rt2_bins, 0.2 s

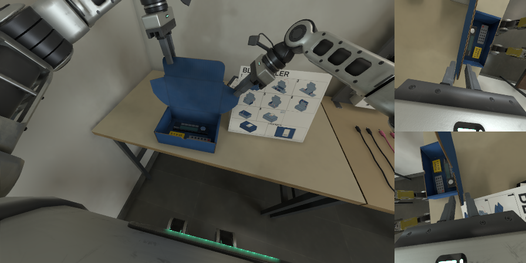R 555 -47 1006, 0 56 -83, 100 -2 -1, 24. L 560 199 1098, -2 -17 -98, -100 2 1, 24. Base. Head 12 52. Camera 114 15 1294, 61 13 -78, 20 -98 0

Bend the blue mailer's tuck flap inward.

0 127 132 122 128 128 128 200 128 127 121 128 128 128 200 128 128 128 128 128
